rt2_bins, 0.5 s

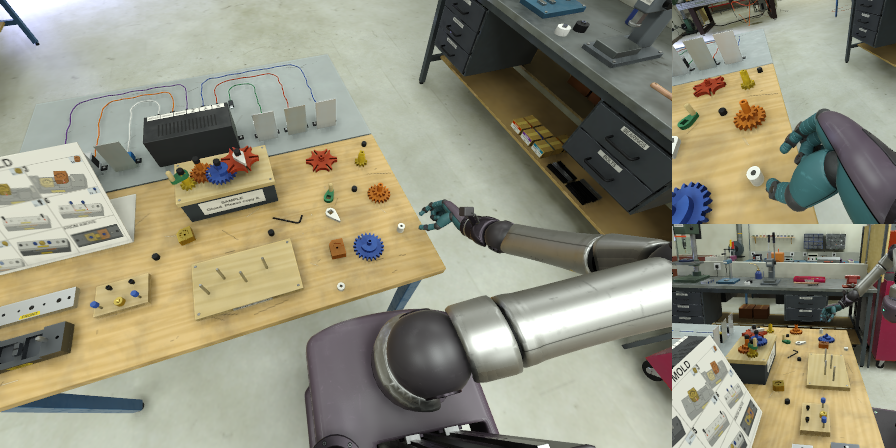R 456 -204 73, 23 67 -71, 94 -33 0, 21, tips 15 22 124, 15 72 125, 6 43 74, -10 40 66, -22 39 60. Base. Camera 9 139 836, 53 -9 -85, -17 -99 0

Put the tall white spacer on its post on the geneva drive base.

0 128 128 125 128 128 128 200 128 128 128 128 128 128 128 128 128 128 128 128 128 128 128 128 128 128
